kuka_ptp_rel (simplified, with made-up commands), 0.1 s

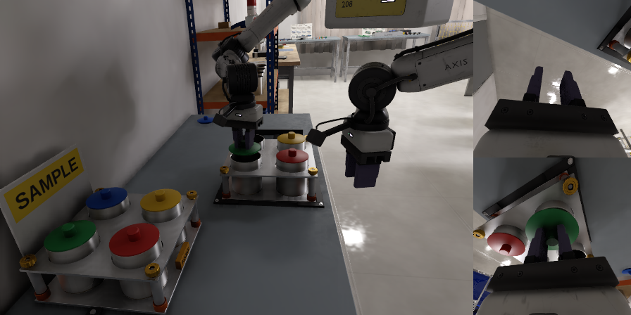R joints 48 24 -72 93 52 -90 34, 481 -83 157, 0 0 -100, 49 -87 0, 21. L joints 69 50 -100 105 69 -69 26, 460 252 178, 0 0 -100, -56 -83 0, 32. Torso joints 537. Base. Camera 951 528 471, -53 -74 -42, -79 60 -5

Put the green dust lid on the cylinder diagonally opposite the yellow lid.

R: PTP_REL {A1 -0.19, A2 0.09, A3 -0.09, A4 -0.02, A5 -0.14, A6 0.21, A7 -0.03}
R: GRIP(12.7)
